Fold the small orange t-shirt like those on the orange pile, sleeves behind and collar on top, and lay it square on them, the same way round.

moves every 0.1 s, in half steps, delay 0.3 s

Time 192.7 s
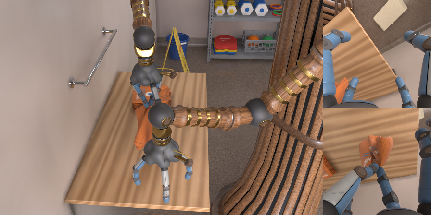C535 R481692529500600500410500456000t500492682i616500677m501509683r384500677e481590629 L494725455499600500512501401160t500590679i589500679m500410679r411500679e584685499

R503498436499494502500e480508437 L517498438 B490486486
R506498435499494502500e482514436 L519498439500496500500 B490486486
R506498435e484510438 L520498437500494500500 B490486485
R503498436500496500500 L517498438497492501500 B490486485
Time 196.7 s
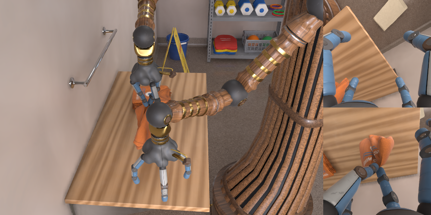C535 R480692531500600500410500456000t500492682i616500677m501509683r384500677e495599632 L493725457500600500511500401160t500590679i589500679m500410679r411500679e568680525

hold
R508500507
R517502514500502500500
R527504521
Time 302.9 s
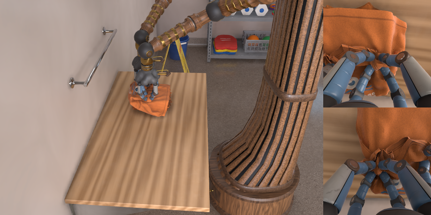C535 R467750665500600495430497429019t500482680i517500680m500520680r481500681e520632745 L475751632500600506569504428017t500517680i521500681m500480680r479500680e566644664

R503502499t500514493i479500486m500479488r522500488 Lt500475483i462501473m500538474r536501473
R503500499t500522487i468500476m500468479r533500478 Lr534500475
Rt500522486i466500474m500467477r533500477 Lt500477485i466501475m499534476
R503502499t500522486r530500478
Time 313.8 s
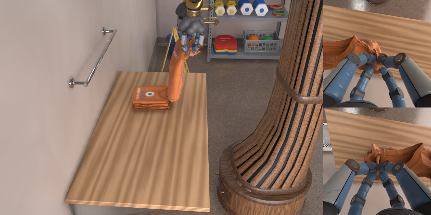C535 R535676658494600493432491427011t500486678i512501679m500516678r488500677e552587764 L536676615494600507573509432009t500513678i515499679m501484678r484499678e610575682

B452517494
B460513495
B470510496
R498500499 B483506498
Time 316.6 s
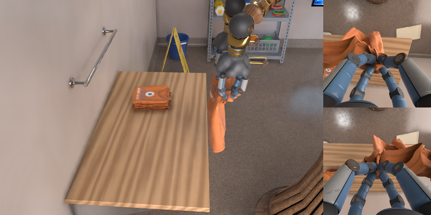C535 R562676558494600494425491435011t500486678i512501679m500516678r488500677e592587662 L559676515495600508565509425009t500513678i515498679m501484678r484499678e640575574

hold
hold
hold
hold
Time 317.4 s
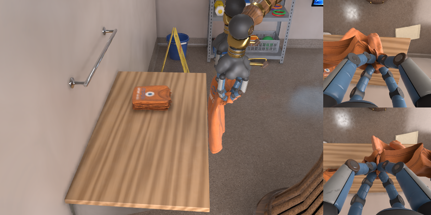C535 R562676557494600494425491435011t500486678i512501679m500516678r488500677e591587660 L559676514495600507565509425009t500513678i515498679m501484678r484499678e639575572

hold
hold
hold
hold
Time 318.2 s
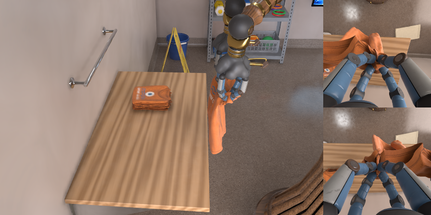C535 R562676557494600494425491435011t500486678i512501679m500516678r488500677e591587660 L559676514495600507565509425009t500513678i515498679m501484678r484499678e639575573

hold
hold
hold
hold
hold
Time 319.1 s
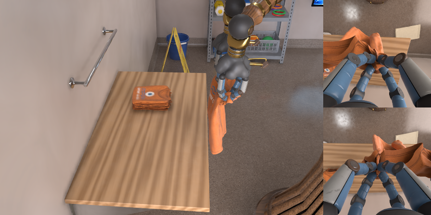C535 R562676557494600494425491435011t500486678i512501679m500516678r488500677e591587660 L559676514495600507565509425009t500513678i515498679m501484678r484499678e639575573

hold
hold
hold
hold
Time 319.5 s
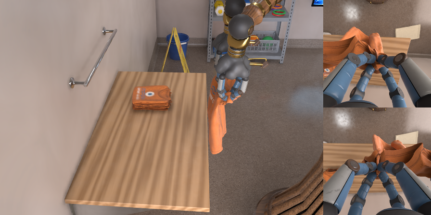C535 R562676557494600494425491435011t500486678i512501679m500516678r488500677e591587660 L559676514495600507565509425009t500513678i515498679m501484678r484499678e639575573

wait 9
R503500497 L503500497
R503510497e500514500 L503510497e494514498
R503526497e502530501 L501526496e494530498
R501540498e501544503 L501540496e496546499
R501548498e501552503 L501550498e496552501
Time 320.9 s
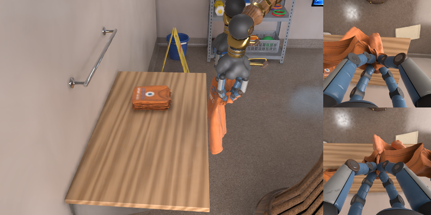C535 R562676557494600494425491435011t500486678i512501679m500516678r488500677e591588660 L559676514495600507565509425009t500513678i515498679m501484678r484499678e639576573

R503550499e500550500 L503550499e494550500
R503542497e500542500 L503542497e496544501
R501534496e500538500 L503534497e496540499
R503534497e502540501 L503536497e496540499
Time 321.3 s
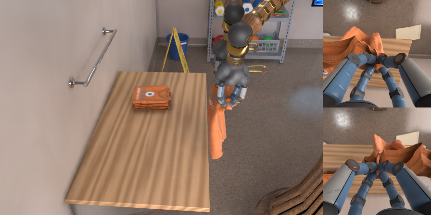C535 R562688557494600494425491435011t500486678i512501679m500516678r488500677e591599660 L559687514495600507565508425009t500513678i515498679m501484678r484499678e639586573

R503536497e501542503 L503538497e496542499
R503532499e501538503 L503532497e496538499
R501518498e501526503 L501518498e498526499
hold
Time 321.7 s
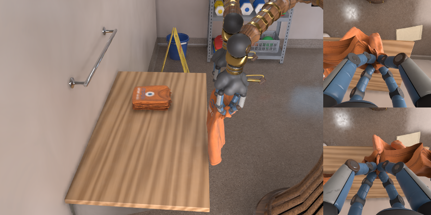C535 R562695557494600494425491435011t500486678i512501679m500516678r488500677e591607660 L559695514495600507565509425009t500513678i515498679m501484678r484499678e639595573

hold
hold
hold
hold
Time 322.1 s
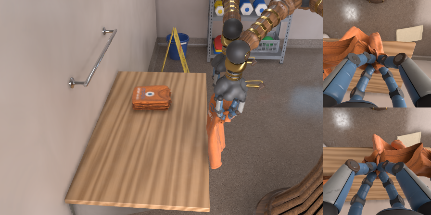C535 R562698557494600493425491435011t500486678i512501679m500516678r488500677e591610660 L558698514495600507565508425009t500513678i515498679m501484678r484499678e639598573

R503500499
B502500500
B508500500
B515500500
B523500500
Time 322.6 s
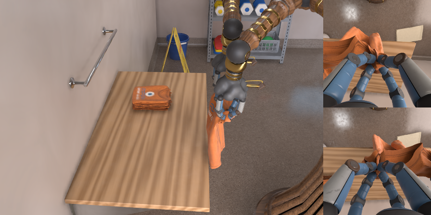C535 R562699557494600494425491435011t500486678i512501679m500516678r488500677e591610660 L558698514495600507565508425009t500513678i515498679m501484678r484499678e639598573

B530500501
B536500501
B540499500
L505498497 B543499500
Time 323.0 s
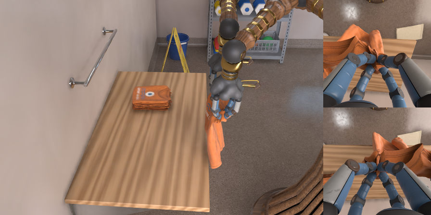C535 R555698558494600494425491435011t500486678i512501679m500516678r488500677e581610661 L551698514495600507565509425009t500513678i515498679m501484678r484499678e629598573

B545500501
B546500501
B545499500
B543499500
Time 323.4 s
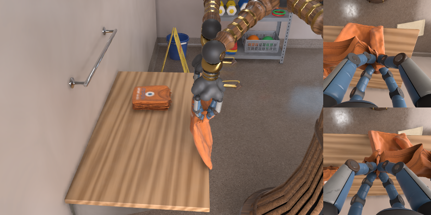C535 R534699559494600493425491434011t500486678i512501679m500516678r488500677e563610662 L531698516495600507565508425009t500513678i515498679m501484678r484499678e611598574

B539500500
B534500501
B529500501
B522500500
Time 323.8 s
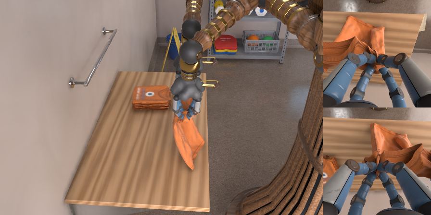C535 R517699560494600494425491434011t500486678i512501679m500516678r488500677e544610663 L514699517495600507566508425009t500513678i515498679m501484678r484499678e592598576

B515500500
B507500500
hold
hold
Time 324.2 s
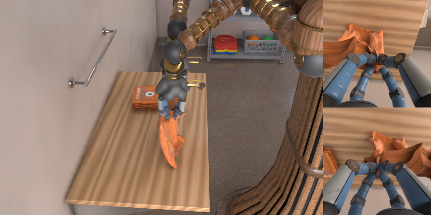C535 R505699561494600494425491434011t500486678i512501679m500516678r488500677e534610664 L502699517495600507566508425009t500513678i515498679m501484678r484499678e582598576

hold
hold
hold
hold
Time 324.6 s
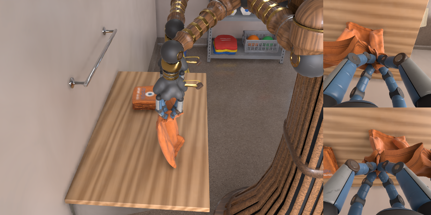C535 R505698561494600494425491434011t500486678i512501679m500516678r488500677e533610664 L502698517495600507566509425009t500513678i515498679m501484678r484499678e582598576

hold
hold
hold
hold
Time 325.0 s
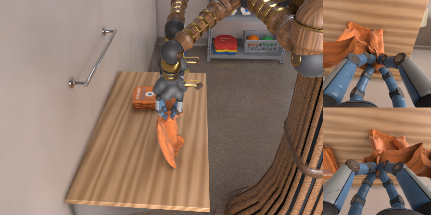C535 R505699561494600494425491434011t500486678i512501679m500516678r488500677e533610664 L501699517495600507566508425009t500513678i515498679m501484678r484499678e581598576

R496504499 L497504497
R490508499 L490508499
R486512498 L485512500
R484514499 L484516499
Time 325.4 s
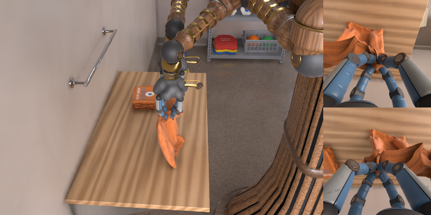C535 R504699561494600494425491434011t500486678i512501679m500516678r488500677e533610664 L501699517495600507566509425009t500513678i515498679m501484678r484499678e581598576

R479518502 L479520500
R472522502 L473524500
R468528501502502501500 L468528501
R466532502 L466532502499500502500e471526493
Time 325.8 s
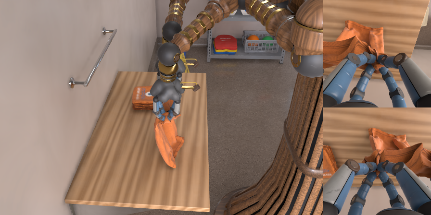C535 R500702561494600494425491434011t500486678i512501679m500516678r488500677e533613663 L497702518495600507566508425009t500513678i515498679m501484678r484499678e578601576

R464534501 L464534501e468526490
R466536502e491516489 L464536501499502502500e466528489
R466536502502500501500e490518486 L466536502
R464534501e490520486 L466534502499500502500
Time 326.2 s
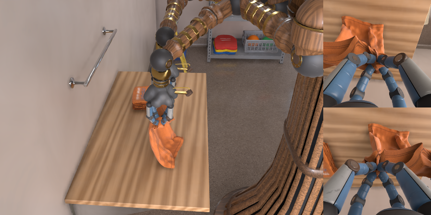C535 R493709562494600494425492435011t500486678i512501679m500516678r488500677e531617661 L490709519495600507566508425009t500513678i515498679m501484678r484499678e571607574

R466538502 L466538500
R466536500 L466538500
R468536501 L466538502499500502500
R468540501 L468540501
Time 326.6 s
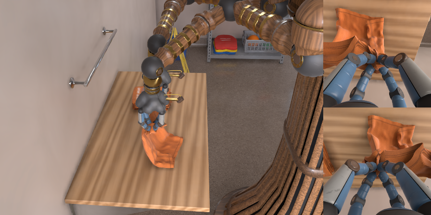C535 R484718563495600495424493435011t500486678i512501679m500516678r488500677e528621658 L481718519495600506565507424009t500513678i515498679m501484678r484499678e565613572

R468540501502500501500 L468540501e469526484
R470540501 L468540501499500502500
R468540501e490522480 L468540501
R470540501501500503500 L470540501
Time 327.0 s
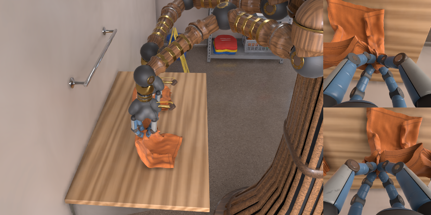C535 R477727563495600496424493435011t500486678i512501679m500516678r488500677e527627654 L473727520495600505565507424009t500513678i515498679m501484678r484499678e559620569

R470540501 L471540499499500502500
R471540499 L471542499
R470540501502502501500 L471542499
R470540501e488524473 L472542502500500500500e469530473
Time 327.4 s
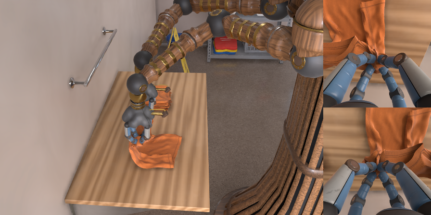C535 R470735564495600496425494435011t500486678i512501679m500516678r488500677e525632650 L467735521495600505565507424009t500513678i515498679m501484678r484499678e554627565

R471542499e489524474 L470542501e470530474
R472542502501500503500e491526474 L470540501499500502500e472534475
R473540500 L473540500e476532476
R473538500 L475538500499500502500e475532473
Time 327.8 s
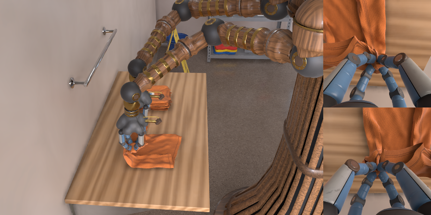C535 R462746564495600497424495435011t500486678i512501679m500516678r488500677e523638645 L459746521496600504565506424009t500513678i515498679m501484678r484499678e548633561

R477536501502500501500 L475536499e479530474
R479532500 L479532500499500502500e479528474
R484528499 L484528499
R487520500501500503500 L487520500
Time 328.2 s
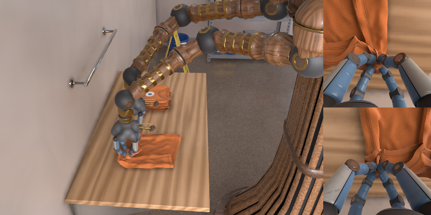C535 R457754565495600498424495435011t500486678i512501679m500516678r488500677e521643640 L453754521496600503565505424009t500513678i515498679m501484678r484499678e544640556

R491514501 L492516500
R494510498 L494510498499500502500
R499506497 L497504497
R501500498
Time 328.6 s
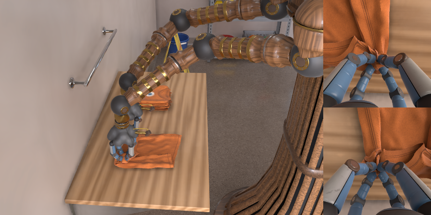C535 R452761565495600499424495435011t500486678i512501679m500516678r488500677e520646636 L449761522495600503565505424009t500513678i515498679m501484678r484499678e541644552

hold
hold
hold
hold
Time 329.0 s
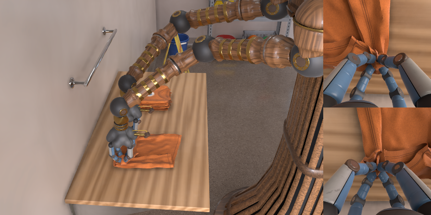C535 R452761565494600499424495435011t500486678i512501679m500516678r488500677e520647636 L449762522495600502565505424009t500513678i515498679m501484678r484499678e541645552

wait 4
R501498498t500519487i469499477m500470479r527500480 L499498497t500479486i468502477m499532478r531501478
R498498499t500505494i487499488m500486489r511500490 L497498497t500495493i485502488m499515488r514501488
R497498501t500483500i516499498m500513499r484500500 L497498495t500516500i513501498m499487498r487501498
R495498503t500473502i526500500m500528502r471500502 L495498494t500529502i528501501m499471501r472500501
R495498503t500471503i534501502m499531503r466501504 L493498496t500527502i530500502m499469503r470499503
R495498503t500484501i523500502m499520502r478500502 L493498496t500518501r480499502
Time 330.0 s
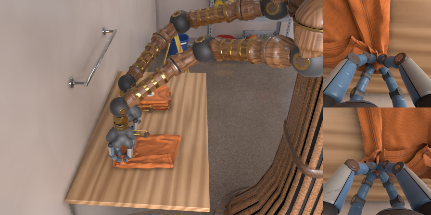C535 R451761565494600499424495435013t500484676i513500677m501516676r487499676e520647635 L448762522495600502565505424011t500515677i516499677m501485677r483501677e541645551

R493498502t500495500i510500501m500507500r491500501 L494500494t500506500i507500501m500493501r493500501
R492498504t500501500i502500501r499500500 L494500494t500501500i501500500
R492496504t500501500m500499500 L494498494i499500500m500501500r501500500
R492496504t500502499i497500499m500497499r504500499 L494496494m500501500
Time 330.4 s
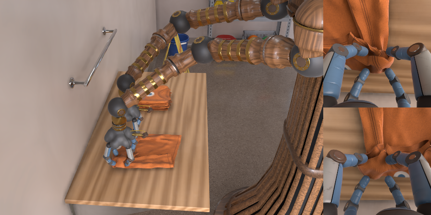C535 R450762566494600499424495435072t500454679i544500678m500545679r455500678e520647635 L446761521495600502565505424071t500545679i546500679m500454679r454500679e539645550

R495494503t500506499i492500498m500492498r508500498 L494494494
R497490503t500507498i490500497m500490497r510500497 L494490494
R497484503i493500498m500493498r507500498 L495486494
R497480503t500502500i498500500m500497500r502500500 L497480495
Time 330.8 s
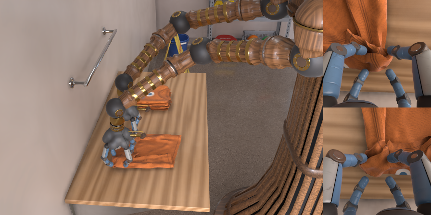C535 R448761567495600499424495435068t500456678i544500678m500544678r457500678e520647635 L444761520495600502565505424071t500545679i545500679m500455679r455500679e538645549

R499476504t500499501i501500501m500501501r499500501 L500474494e489486496
R503472503i502500502m500502502r497500502e495484503 L500470494e490482497
R505466504t500494501i507500502m500508502r492500502e496478505 L502464492e494482500
R507460504t500494501i507500502m500508502r492500502 L507462492
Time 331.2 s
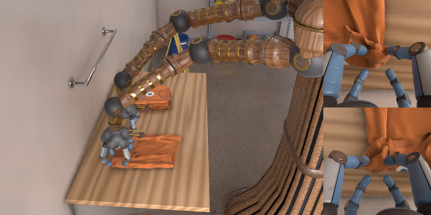C535 R446757569494600499424495435055t500462677i537500677m500536676r464500676e520645636 L443758519495600502565505424070t500545679i545500679m500455679r455500679e537643549

R511458504i506500501 L511458491
R514460502 L513460492
R510474503 L511476493
hold
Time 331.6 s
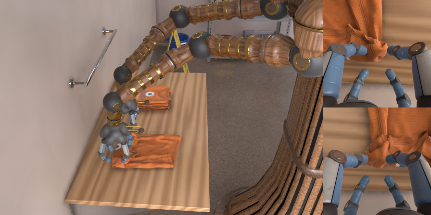C535 R447751570494600499424495435068t500456678i543500679m500543679r457500679e520640640 L443751518495600502565505424070t500545679i545500679m500455679r455500679e538638551

hold
R501498496
hold
L503496499
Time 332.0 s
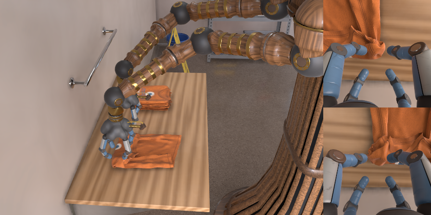C535 R449747570494600499424495435070t500455679i545500679m500545679r455500679e521638641 L445747517495600502565505424070t500545679i545500679m500455679r455500679e539637552

hold
L501496496
hold
hold
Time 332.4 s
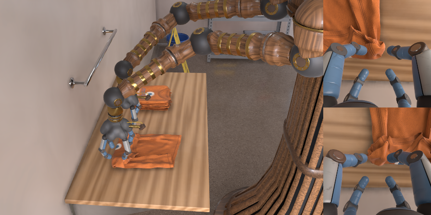C535 R449746570494600499424495435070t500455679i545500679m500545679r455500679e521638642 L445747517495600502565505424070t500545679i545500679m500455679r455500679e539636553

L503498499
hold
R510488501t500494500i506500500m500506500r494500500 L510488495t500506500i505500500m500494500r495500500
R525470506499500497500t500489500i511500500m500512500r489500500 L523470486501500498500t500511500i511500500m500489500r489500500e497482503
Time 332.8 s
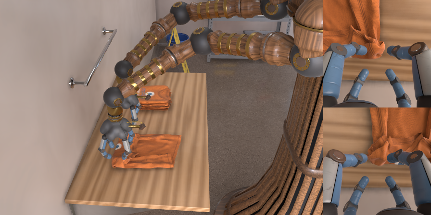C535 R449747570494600499424495435070t500455679i545500679m500545679r455500679e521638641 L445746517495600502565505424070t500545679i545500679m500455679r455500679e539636552

R537456509t500486500i514500500m500514500r486500500 L533456481503500497500t500513500i513500500m500486500r486500500e503470509
R541454511499500497500t500491500 L538454478t500509500i510500500r490500500e503472509
R541458509497500497500 L538458478501500496500m500495500e504478508
R539462508497500495500 L538462478e504478508
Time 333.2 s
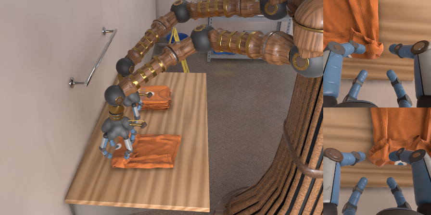C535 R453741572495600498424495435091t500445679i555500679m500555679r446500679e523635646 L449741515496600503565505424091t500555679i555500679m500445679r445500679e540632555

R539464508e513478525 L540466481501500496500
R542466507499500496500e514482523 L541468482502500494500
R545470504497500495500e516484524 L541470482
R546476502 L545474483501500496500
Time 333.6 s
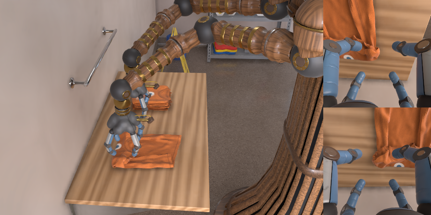C535 R462733574497600496424495435100t500440679i560500679m500560679r440500679e526630654 L457733511497600504565505424100t500560679i560500679m500440679r440500679e543626558

R547478502499500497500 L545478485501500496500
R548480500498500499500 L545480485503500497500
R548482500498500499500 L547482483
R551482499e518492522 L549484484e512486508
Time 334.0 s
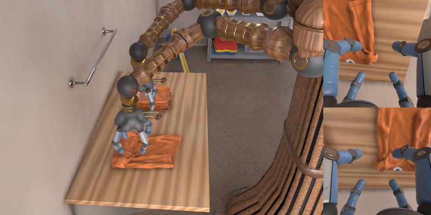C535 R471727575499600495424496435100t500440679i560500679m500560679r440500679e531626660 L466727508500600505565504424100t500560679i560500679m500440679r440500679e547621561

R552482500498500499500e520492523 L551484485503500499500
R553484498496500499500e522496524 L553484485
R553486498e522496524 L553486483
R555488498e517496518 L555488486503500499500
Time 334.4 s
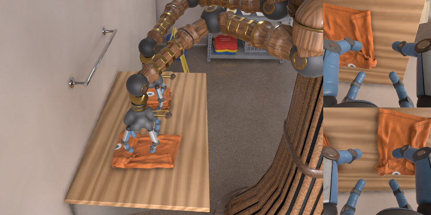C535 R483723576498600493424494435100t500440679i560500679m500560679r440500679e536624666 L478723505500600508565506425100t500560679i560500679m500440679r440500679e551617564

R556490497498498499500e519498519 L554490488
R556492497e521502519 L554492488503500499500
R551492497498500499500e518498516 L552494489
R545494495 L545496489
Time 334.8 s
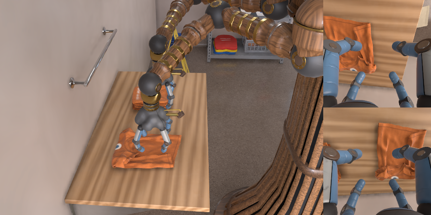C535 R495721576498600491424493435100t500440679i560500679m500560679r440500679e540623671 L489721502500600509565507425100t500560679i560500679m500440679r440500679e555614567

R537496495499500497500 L537498491
R527498494 L527498494503500499500
R518500497 L516500495
R509500499500500500500
